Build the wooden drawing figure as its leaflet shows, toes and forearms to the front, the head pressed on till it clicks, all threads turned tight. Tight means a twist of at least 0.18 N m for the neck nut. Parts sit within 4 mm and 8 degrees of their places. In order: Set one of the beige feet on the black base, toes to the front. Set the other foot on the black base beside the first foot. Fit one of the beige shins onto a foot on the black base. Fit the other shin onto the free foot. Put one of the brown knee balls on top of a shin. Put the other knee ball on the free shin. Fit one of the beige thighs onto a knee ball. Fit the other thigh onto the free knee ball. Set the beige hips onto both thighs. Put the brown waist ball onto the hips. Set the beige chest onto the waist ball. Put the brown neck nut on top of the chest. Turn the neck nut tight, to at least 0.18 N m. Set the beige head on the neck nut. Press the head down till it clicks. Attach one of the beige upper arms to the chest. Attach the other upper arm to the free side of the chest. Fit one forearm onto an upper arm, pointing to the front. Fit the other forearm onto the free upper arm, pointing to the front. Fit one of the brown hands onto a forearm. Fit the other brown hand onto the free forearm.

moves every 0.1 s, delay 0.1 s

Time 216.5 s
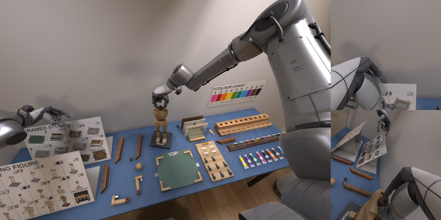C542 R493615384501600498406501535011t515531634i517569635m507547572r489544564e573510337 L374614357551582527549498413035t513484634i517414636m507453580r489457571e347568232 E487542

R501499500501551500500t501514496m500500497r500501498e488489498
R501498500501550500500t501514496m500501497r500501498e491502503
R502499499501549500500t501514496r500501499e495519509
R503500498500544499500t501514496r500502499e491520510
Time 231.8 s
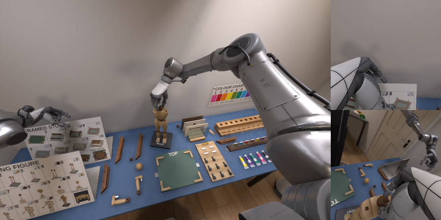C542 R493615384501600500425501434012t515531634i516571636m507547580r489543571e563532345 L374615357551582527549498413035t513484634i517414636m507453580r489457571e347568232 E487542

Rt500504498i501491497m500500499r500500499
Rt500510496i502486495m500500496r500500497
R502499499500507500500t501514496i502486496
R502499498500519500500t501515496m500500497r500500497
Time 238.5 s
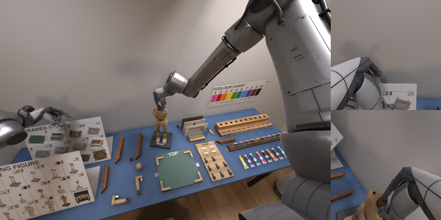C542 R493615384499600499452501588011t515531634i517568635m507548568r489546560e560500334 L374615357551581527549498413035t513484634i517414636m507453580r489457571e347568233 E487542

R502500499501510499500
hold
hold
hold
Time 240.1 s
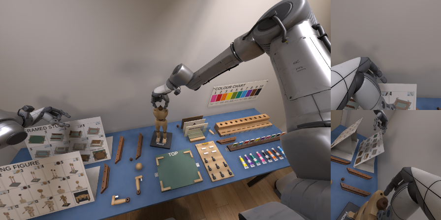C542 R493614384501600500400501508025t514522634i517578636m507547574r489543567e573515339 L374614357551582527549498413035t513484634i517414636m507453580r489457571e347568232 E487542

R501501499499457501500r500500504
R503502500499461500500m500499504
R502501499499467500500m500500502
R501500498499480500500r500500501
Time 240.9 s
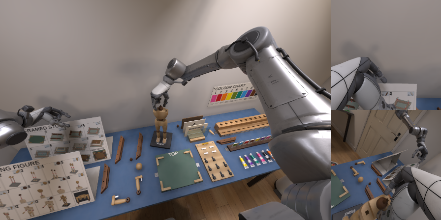C542 R493615384500600500415500448024t514522634i516579636m507547580r489543571e567528344 L374614357551582527549498413035t513484634i517414636m507453580r489457571e347568232 E487542

hold
hold
R502499499
R503500499
hold
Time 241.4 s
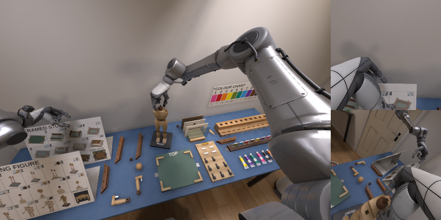C542 R493615384501600499415500448024t514522634i516579636m507547580r489543571e566528344 L374615357551581527549498413035t513484634i517414636m507453580r489457571e347568232 E487542

hold
hold
Rt500501501i500497500
Rt501504501i500494500
Rt501508500i500491500
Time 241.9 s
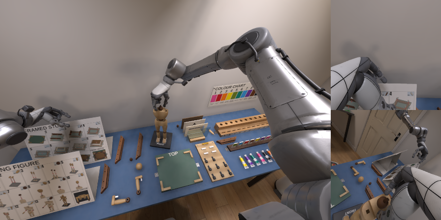C542 R493615384501600499415500448023t514523634i516578636m507547580r489543571e566528344 L374615357551582527549498413035t513484634i517414636m507453580r489457571e347568232 E487542

Rt502510500i501489500
Rt501506500i500493500
Rt500500499i500497499
R501499499t500505498i500493497m500500499r500500499
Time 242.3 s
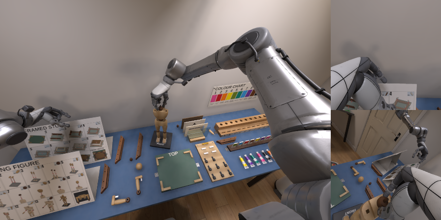C542 R493615384500600500415500448013t515529635i516570636m507547580r489543571e566528344 L374614357551582527549498413035t513484634i517414636m507453580r489457571e347568232 E487542

Rt501512497i502488496m500500497r500500497
R501499499500502500500t501516496i502486496
R502498499500513500500t501515496m500500496r500500497
R502498498500525500500t501515496m500500497r500500497
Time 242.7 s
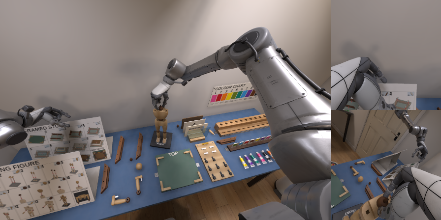C542 R493616384501600499411500454011t515530634i517568635m507547577r489543568e568527343 L374615357551581527549498413035t513484634i517414636m507453580r489457571e347568232 E487542

R502498498501536500500t501515496m500500497r500500497
R502499499501541500500t501514496m500500497r500500497
R502498499500544500500t501514496m500500497r500501497
R501498499500544501500t501514496m500500497r500501497
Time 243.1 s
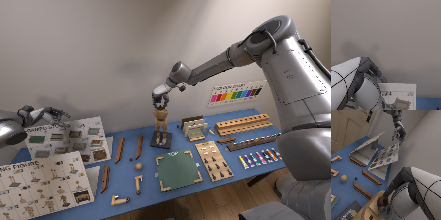C542 R493616384501600499400501506011t515530634i516568635m507547573r489543564e575519340 L374614357551582527549498413035t513484634i517414636m507453580r489457571e347568232 E487542

R500499499501544501500t501514496m500500497r500501497
R500499499501544500500t501514496m500500497r500501498
R501498498500545500500t501514496m500500497
R501498499501544500500t501515496m500501498r500502499
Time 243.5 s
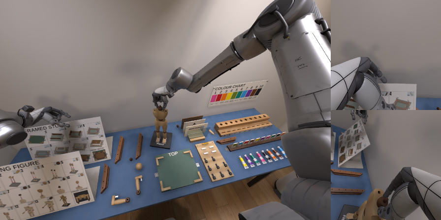C542 R493616384500600499418501557011t515530634i516568635m507547570r489545561e573510337 L374614357551582527549498413035t513484634i517414636m507453580r489457571e347568232 E487542

R501499499501540500500t501515496e460478494
R502499499501534499500t501514496m500501499e465485495
R503499499501521499500t501514496
Rt501514496
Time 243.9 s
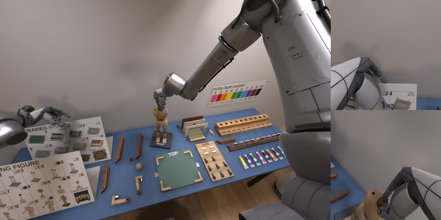C542 R493615384499600499457501590012t515530634i516568635m507548568r489546561e560500334 L374615357551581527549498413035t513484634i517414636m507453580r489457571e347568233 E487542

Rt501512497i502489497
R502499499500500499500t500508498i501493498
Rt500506499i501494499m500500501
Rt500506499m500500502r500500501
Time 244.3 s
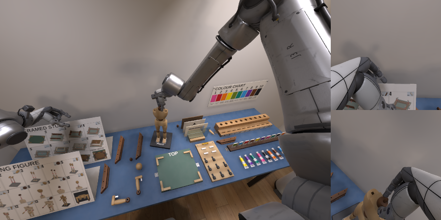C542 R493615384500600499460501592012t515530634i517568635m507548568r489546561e558499334 L374614357551582527549498413035t513484634i517414636m507453580r489457571e347568232 E487542

Rt500507499r500499501
Rt500507498i501494498
Rt500507498m500500501r500499501
R502499499500499500500t500503499i500497499
R501499499500498500500t500500501i500500501m500500499r500501500e505505503
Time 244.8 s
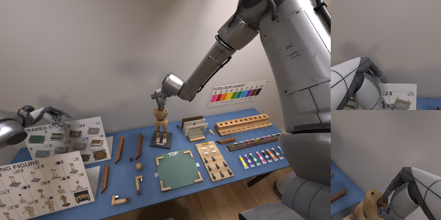C542 R493615384500600499460501592013t515530634i517568635m507548570r489545562e557499334 L374614357551582527549498413035t513484634i517414636m507453580r489457571e347568232 E487542

R501498499500492500500t500499500m500500499e512509504
R501498499500482501500i500501500
R502498499500470501500t500499499
R503498500500462500500t500499500i500501499
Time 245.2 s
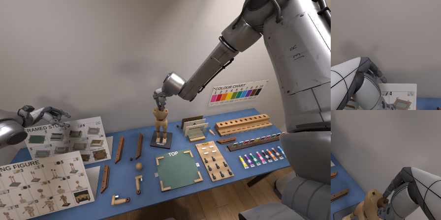C542 R493615384500600499445501583015t515528634i517570636m507548569r489546562e566503335 L374614357551581527549498413035t513484634i517414636m507453580r489457571e347568233 E487542

R502498500500457500500t499495500i500505500m500500501
R502499499499456501500t499493500i500509500m500499505r500498504
R502499499499456501500m500500506r500499506
R502499499499456501500t500498500m500500507r500499506e504530511
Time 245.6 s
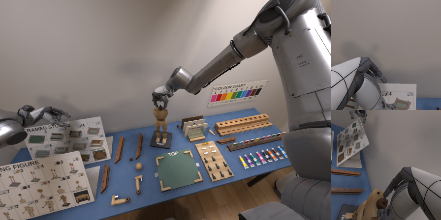C542 R493614384501600500407501538023t514522634i517576636m507548572r489545564e574511338 L374614357551582527549498413035t513484634i517414636m507453580r489457571e347568232 E487542

R501499499500456501500m500500506r500499505e498535513
R502501499499456500500t500501500r500498504e491539514
R503502499499458500500m499499503
R503502499499462500500r500500501
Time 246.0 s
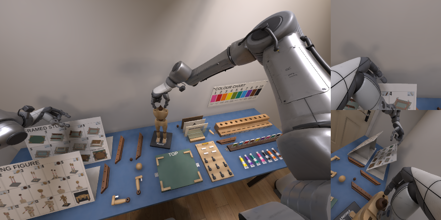C542 R493615384501600500403501478025t514522634i517579636m507547579r489543571e572524342 L374615357551582527549498413035t513484634i517414636m507453580r489457571e347568232 E487542

R502501498499473500500
R501500498500487499500
hold
hold
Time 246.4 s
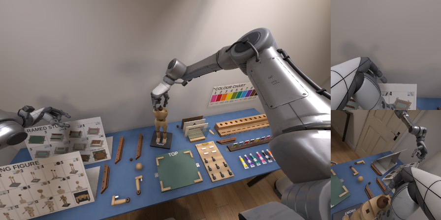C542 R493616384501600500414501448025t514522634i517579636m506547580r489544571e567528344 L374615357551581527549498413035t513484634i517414636m507453580r489457571e347568232 E487542

R502499499499500500500
hold
hold
hold
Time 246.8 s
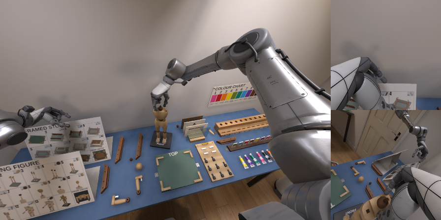C542 R493616384501600499414501448025t514522634i517579636m506547580r489544571e566529344 L374615357551582527549498413035t513484634i517414636m507453580r489457571e347568232 E487542

Rt500503500i499495499
Rt501507500i499492499
Rt502509500i500489500
Rt502510500i501490500
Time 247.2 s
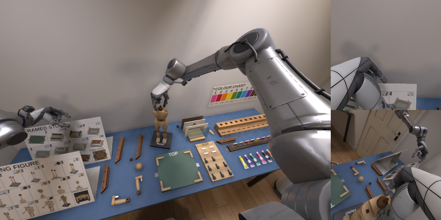C542 R493616384501600499414501448017t515526634i516574635m506546580r489544571e566529344 L374615357551581527549498413035t513484634i517414636m507453580r489457571e347568232 E487542

Rt500502500i500498500
Rt500506498i501493497m500500498r500500498
Rt501511497i502488496m501500496r500500497
Rt501513496i502487496r500500497
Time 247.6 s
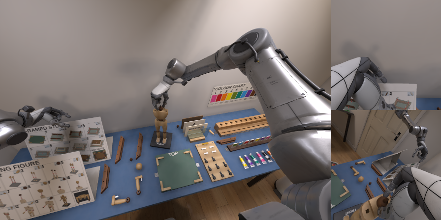C542 R493616384501600499414501448012t515530634i517570635m506547580r489544571e566529344 L374615357551582527549498413035t513484634i517414636m507453580r489457571e347568232 E487542

R501499498501507500500t501514497m500500497r500500497
R501499498501519500500t501513497m500500497r500500497
R502499498500530501500t501513497m500500497r500500497
R502499499500538501500t501513496m500500497r500500497
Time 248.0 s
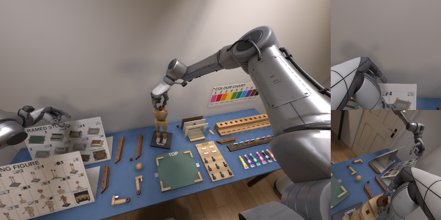C542 R493616384502600500407502464011t515531634i517569635m507547575r489544566e572525342 L374615357551581527549498413035t513484634i517414636m507453580r489457571e347568232 E487542

R502499499500543501500t501513496m500500497r500501497
R501499499500544501500t501513497m500500497r500501497
R500499498500544501500t501513497m500500497
R500499498501544500500t501513497m500501497r500501498
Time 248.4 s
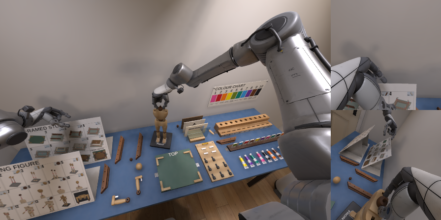C542 R493616384500600499402501522011t515531634i517569635m507547571r489545562e576516339 L374615357551582527549498413035t513484634i517414636m507453580r489457571e347568232 E487542

R500499498501545500500t501513497
R500499499501545500500t501513497r499501499
R500499500501542500500t501514496m500501499r499501499e459474493
R501499500501537499500t501514496e462482494
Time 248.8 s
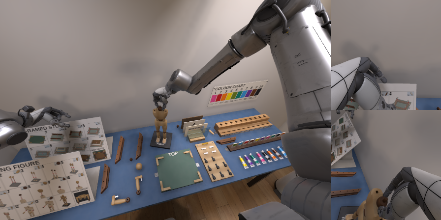C542 R493616384500600499428501569011t515531634i517569635m507548568r489546561e568505336 L374615357551582527549498413035t513484634i517414636m507453580r489457571e347569233 E487542

R502500499500527499500
R502501499500514499500
hold
hold
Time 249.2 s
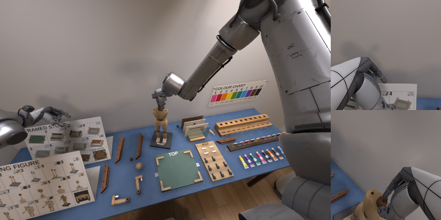C542 R493615385500600499460501591011t515531634i517569635m507549568r488546560e558499334 L374614358551581527549498413035t513484634i517414636m507453580r489457571e347568233 E487542

hold
hold
R501500499501499500500t501507499i501494499
R501499499501496500500t500501500i500499500e509507504
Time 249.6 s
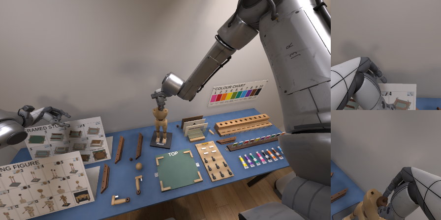C542 R493615384500600499460501592011t515531634i517569635m507549568r488546560e557499334 L374614358551582527549498413035t513484634i517414636m507453580r489457571e347568233 E487542

R501499499500486500500t500499500i500501500e518511505
R501499499500476500500
R502498500500466501500t500499500i500501500
R502498499499460501500i500501500
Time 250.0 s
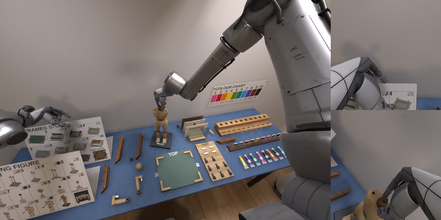C542 R493615384501600500444501583015t515529634i517570635m507549568r488546560e564502335 L374615358551581527549498413035t513484634i517414636m507453580r489457571e347568233 E487542

R503498499499456501500t499496500i500505500m500500501r500500501
R502498499500456501500t499494500i500507500m500499506r500498505
R502499499500456501500i499506500m500498508r501497507
R502499499499456500500i499504500m500498508r501497507e498531512
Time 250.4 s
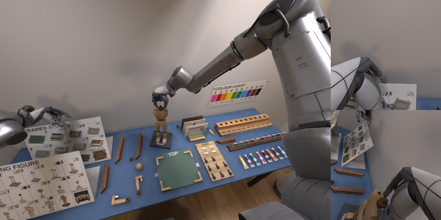C542 R493615384501600500408501538020t514525634i517575635m507548569r488546562e574510337 L374614357551582527549498413035t513484634i517414636m507453580r489457571e347568232 E487542

R501500499499456500500m500500506r500499506e492537514
R502501500499456500500m500500504r500500504
R503502499499460500500
R502501499499467500500m499500502r500500501
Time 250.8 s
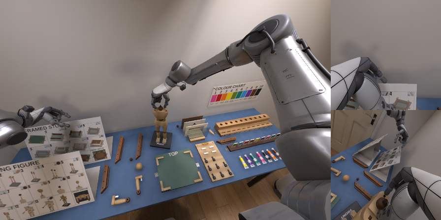C542 R493615384501600500403501477024t514523634i516579635m507547579r489543570e572523342 L374615357551582527549498413035t513484634i517414636m507453580r489457571e347568232 E487542

R501500498499480500500r500500501
hold
R501499498500499500500
hold
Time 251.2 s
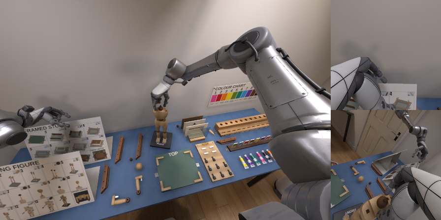C542 R494615384501600499414501448024t514522634i516579635m506547580r489543571e567528344 L374615357551581527549498413035t513484634i517414636m507453580r489457571e347568232 E487542

Rt500502500i500499500
Rt501505500i500495500
Rt501509500i500492500
Rt502510500i500489500
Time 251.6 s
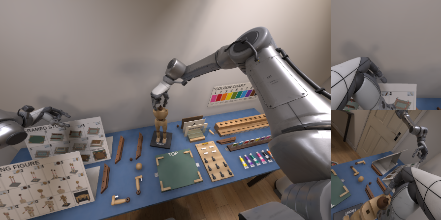C542 R493615384501600500414501448020t514526634i516577635m506547580r489543571e566528344 L374615357551582527549498413035t513484634i517414636m507453580r489457571e347568232 E487542

Rt500501500i500497500
Rt500504499i500496499m500500499r500500499
Rt500509497i501492497m501500497r500500497
Rt501512497i502489497
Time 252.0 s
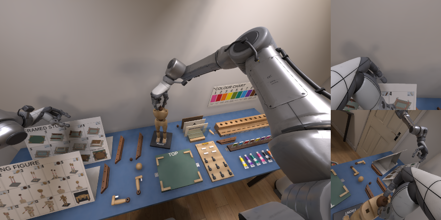C542 R493615384501600500414501448011t515531634i516570635m507547579r489543570e566528344 L374614357551582527549498413035t513484634i517414636m507453580r489457571e347568232 E487542

R502499499500502500500t501511497m500500496r500500497
R502498499500512500500t500511497i501489497m500500497r500500497
R502498499500525500500t501511497m500500497r500500497
R502499499500536500500t500512497i501488497m500500497r500500497
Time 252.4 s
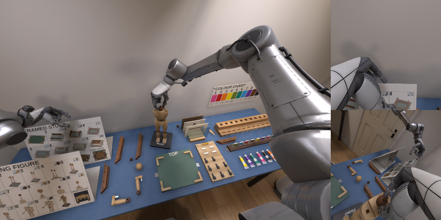C542 R493615384501600499407501463010t516532634i516569635m507547575r489543566e570525343 L374615357551581527549498413035t513484634i517414636m507453580r489457571e347568232 E487542

R501499498501541501500t501512497m500500497r500501497
R501498498501543501500t501513497i502488497m500500497r500501497
R501499499501544501500t501513497m500500497r500501497
R500499499500545500500t501514496m500500497
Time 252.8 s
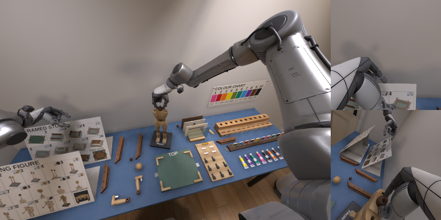C542 R493615384501600499401501514010t516532634i517569635m507547572r489544563e576519340 L374614357551582527549498413035t513484634i517414636m507453580r489457571e347568232 E487542

R500499499500545500500t501514496m500501497r500501498
R500499499501544500500t501514496
R500499499501543500500t501513496m500501499r500502499
R501499499501540500500t501513496m500501499e461478494
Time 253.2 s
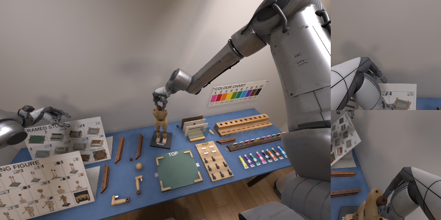C542 R493615384499600498433501574010t516532634i517569635m507548568r489546560e566503335 L374614357551582527549498413035t513484634i517414636m507453580r489457571e347568233 E487542

R502500499501534499500t501513496
R503500499501521499500t501513496e478494498
Rt501513497
R502500500t501513497
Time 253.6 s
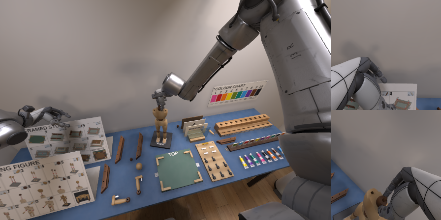C542 R493615384499600499460501592010t516532634i517569635m507549567r489547560e558499334 L374615358551581527549498413035t513484634i517414636m507453580r489457571e347568233 E487542

Rt501513497
Rt501513496
Rt501513496
Rt500507498i501494498
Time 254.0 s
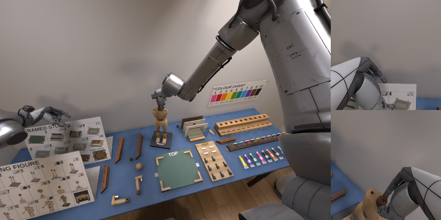C542 R493615384500600499460500592010t516532634i517569635m507549567r489547560e558499334 L374615357551582527549498413035t513484634i517414636m507453580r489457571e347568233 E487542

R501499499500498500500t500500501i500499500e502504502
R501499499500491500500t500499500i500501500e510508504
R501499499500481500500
R502498499500471500500t500500499i500501500
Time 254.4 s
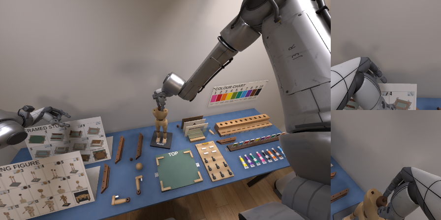C542 R493615384500600499448501586014t515530634i516571635m507549567r489547560e562501335 L374615358551581527549498413035t513484634i517414636m507453580r489457571e347568233 E487542

R502497499500463501500t500499500i500501500
R502497500500458501500t499496500i500505500m500500501
R502498500500456501500t499492500i500507500m500499506r500498505
R502499500499456500500i500506500r500497507
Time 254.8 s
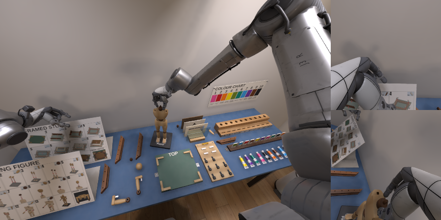C542 R493615384501600500411501545020t514526634i516575635m507548569r489546561e573510337 L374615357551582527549498413035t513484634i517414636m507453580r489457571e347568232 E487542

R502499499499456500500t500496500i500504500m500500506r500497507
R501499499499455501500m499500506r500499506e496534512
R501500499499456501500m499500506r500500504e491540514
R503501499499459500500m500499504
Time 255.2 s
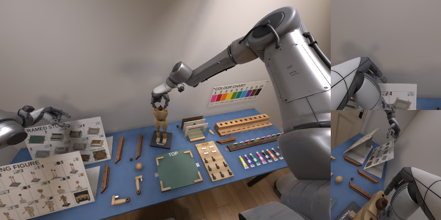C542 R493615384501600500401501484025t514522634i517579635m506548578r489543570e573521341 L374614357551582527549498413035t513484634i517414636m507453580r489457571e347568232 E487542

R503502499499463500500m500500502r500500501
R502501499499473500500m500500501r500500501
R500500498500486500500
hold
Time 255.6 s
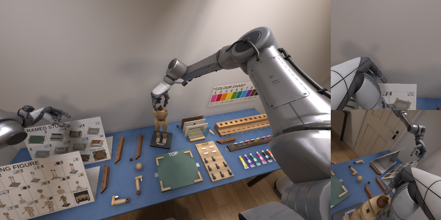C542 R493615384501600500414501449025t514522634i517580635m507547580r489544571e567528344 L374615357551582527549498413035t513484634i517414636m507453580r489457571e347568232 E487542

hold
R502499499
hold
Rt500502500
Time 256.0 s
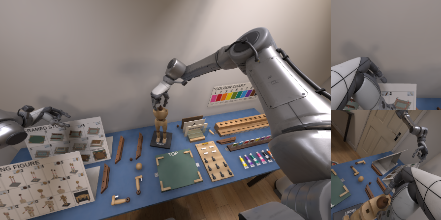C542 R493615384501600500415501448025t514522634i517580635m507547580r489544571e566528344 L374614357551582527549498413035t513484634i517414636m507453580r489457571e347568232 E487542

R501499499t501505500i500496500
Rt501508500i499492500
Rt502510500i500489500
Rt501510500i500489500
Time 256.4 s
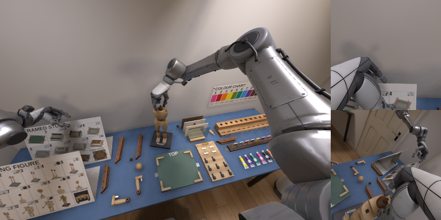C542 R493615384501600500414501448014t515529634i516573635m507547580r489544571e567528344 L374614357551581527549498413035t513484634i517414636m507453580r489457571e347568232 E487542

Rt500503499i501496499r500500499
Rt500507498i501493498m500500497r500500497
Rt501511496i502489496
R502499499500502500500t501511497m500500497r500500497
R502499499500513500500t501512497i502488497m500500497r500500497
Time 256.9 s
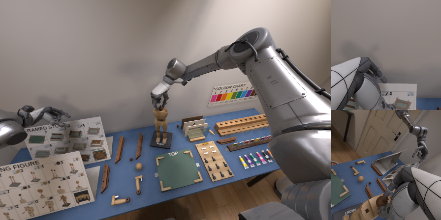C542 R493615384501600500414501448011t516532634i517570635m507547578r489544569e566528344 L374615357551582527549498413035t513484634i517414636m507453580r489457571e347568232 E487542

R502499499500525500500t501512497m500500497r500500497
R502499498500535500500t501513497i501488497m500500497r500500497
R502499498500541501500t501513496m500500497r500501497
R501499498501544501500t501513496m500500497r500501497
